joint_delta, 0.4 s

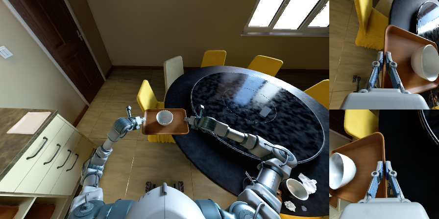R joints 79 57 -77 123 -125 60 80, 541 -163 235, 63 33 -70, 0 -90 -43, 7. L joints 39 32 -26 124 -140 90 58, 539 151 238, 65 -31 -70, 4 -90 43, 6. Torso joints 344. Base. Head 0 50. Camera 95 -6 883, 64 0 -77, 0 -100 0

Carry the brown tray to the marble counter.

R501495498502494504500493 L502499497501502502499494 B550588639
